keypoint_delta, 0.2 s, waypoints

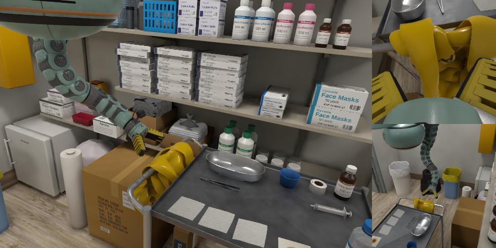R -91 440 807, 78 51 -36, -43 1 -90, 87. Camera 1348, 2 39 92, 100 -6 0

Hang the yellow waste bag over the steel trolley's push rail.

R513511495501498500501498500
